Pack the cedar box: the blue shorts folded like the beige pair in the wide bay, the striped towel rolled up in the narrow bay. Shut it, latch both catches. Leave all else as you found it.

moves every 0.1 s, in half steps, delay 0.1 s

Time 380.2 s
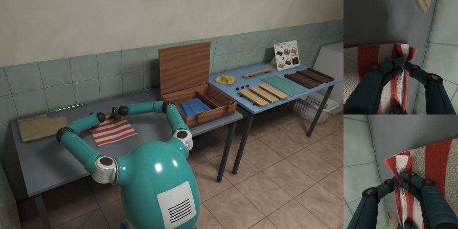C533 R415777658457561567533579449000t500489645i512506646m488506646e513728620 L380776635457560567467420551001t500516646i512499645m488498645e375727529

R502502496504500502500i500480490 L502502496504500502500
R504502498504500502500 L502502496504500504500
R504502498504500502500 L504502496
R504502496504500502500 L504500496504500502500
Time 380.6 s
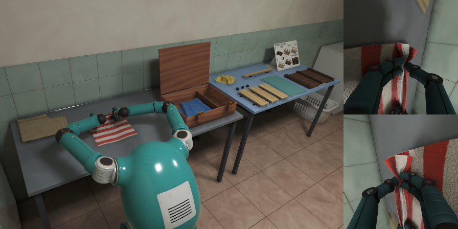C533 R415777657456558569532581451000t500489645i512506646m488505645e514729620 L381776635456558568469419549001t500516646i512499645m488498645e374728529

R504502494504500504500 L502500496504500502500
L502502496504500502500
R502500496502500502500 L502502496i500517491
hold
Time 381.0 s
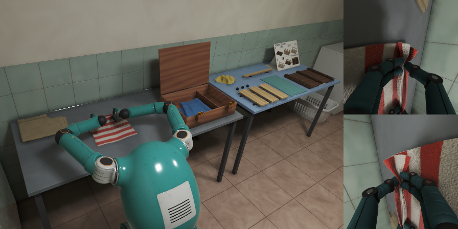C533 R416778656455556570530583453000t500489645i512506646m488505645e515730620 L381776634455556570470417547001t500516646i512499644m488498644e373729528

hold
hold
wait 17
R500496500489500491500t500524486i500483491m500484492 L500496498488500495500t500476488i500514493m500513493
R502492500477500484500t500510494i500496497m500497497 L500492498475500488500t500488494i500500498m500500498
